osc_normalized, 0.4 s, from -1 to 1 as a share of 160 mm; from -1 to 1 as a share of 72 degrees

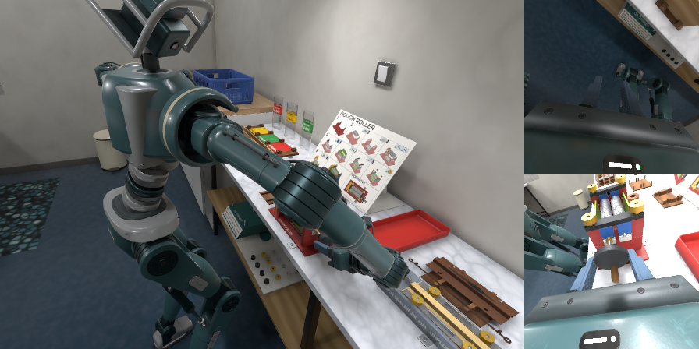R 294 -442 67, 23 88 -41, 97 -25 0, 56. L 272 350 175, 1 0 -100, 13 -99 0, 34. Base. Camera -242 -773 597, 57 67 -48, 77 -63 4

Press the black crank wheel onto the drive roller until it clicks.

[0.002, 0.011, -0.001, 0.000, 0.000, 0.000, 0.16, 0.000, 0.000, 0.000, 0.000, 0.000, 0.000, 0.38, 0.000, 0.000, 0.000]
